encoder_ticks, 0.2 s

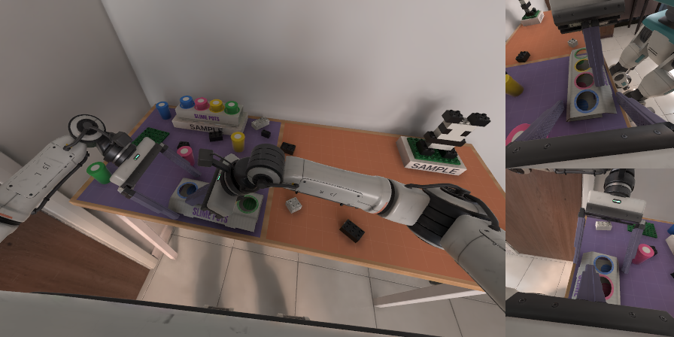R joints 58 13 -79 101 -120 54 -1, 381 186 54, 7 70 -71, 100 -10 0, 0. L joints 24 50 -23 92 -82 90 -79, 415 221 29, -11 -70 -71, -99 15 0, 128. Torso joints 300. Base. Camera 145 7 503, 62 6 -78, 10 -100 0
2702,2191,1149,3202,683,2658,2033,0,2326,2612,1786,3100,1117,3073,1150,128,300,0,0,2048

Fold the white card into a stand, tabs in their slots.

2703,2190,1149,3202,683,2659,2033,0,2334,2605,1782,3092,1113,3074,1150,88,300,0,0,2048
